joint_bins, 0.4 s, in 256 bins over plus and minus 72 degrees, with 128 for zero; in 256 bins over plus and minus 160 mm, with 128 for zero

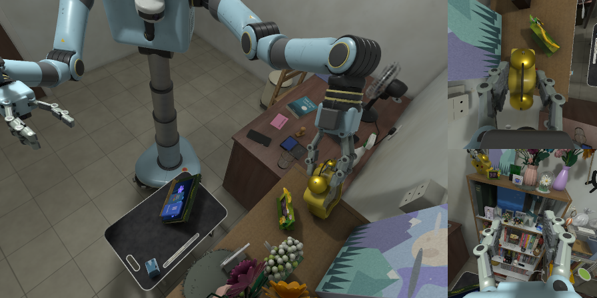R joints 51 -1 78 65 -71 123, 685 -35 1465, 49 86 -10, 86 -47 20, 64. L joints 88 27 34 15 -86 -70, 724 536 1488, 62 4 -78, -56 -68 -48, 42. Torso joints 703. Camera 977 294 1898, -57 6 -82, -7 99 12

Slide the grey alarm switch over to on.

128 128 128 128 128 128 156 128 128 127 128 128 128 78 128
